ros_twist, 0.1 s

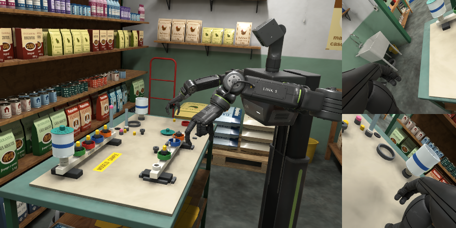R 382 -527 79, 0 0 -100, 92 -39 0, 43, tips 12 11 104, 20 66 105, 6 67 105, -8 34 55, -18 33 50. L 529 408 265, 0 0 -100, -98 -21 0, 69, tips 13 2 105, 20 -80 105, 5 -80 105, -8 -33 55, -18 -33 50. Base. Camera 834 1244 598, -23 -93 -28, -97 23 5

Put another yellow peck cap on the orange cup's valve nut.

right_twist: {linear: {x: -0.028, y: -0.053, z: -0.004}, angular: {x: -0.01, y: 0.05, z: 0.04}}
right_gripper: {position: 0.043}
right_thumb: {thumb_x: 0.000, thumb_y: 0.000, thumb_z: 0.000}
right_index: {index_x: 0.000, index_y: 0.000, index_z: 0.000}
right_middle: {middle_x: 0.000, middle_y: 0.000, middle_z: 0.000}
right_ring: {ring_x: 0.000, ring_y: 0.000, ring_z: 0.000}
right_little: {little_x: 0.000, little_y: 0.000, little_z: 0.000}
left_twist: {linear: {x: 0.000, y: 0.000, z: 0.000}, angular: {x: 0.00, y: 0.00, z: 0.00}}
left_gripper: {position: 0.069}
left_thumb: {thumb_x: 0.000, thumb_y: 0.000, thumb_z: 0.000}
left_index: {index_x: 0.000, index_y: 0.000, index_z: 0.000}
left_middle: {middle_x: 0.000, middle_y: 0.000, middle_z: 0.000}
left_ring: {ring_x: 0.000, ring_y: 0.000, ring_z: 0.000}
left_little: {little_x: 0.000, little_y: 0.000, little_z: 0.000}
cmd_vel: {linear: {x: 0.000, y: 0.000}, angular: {z: 0.00}}
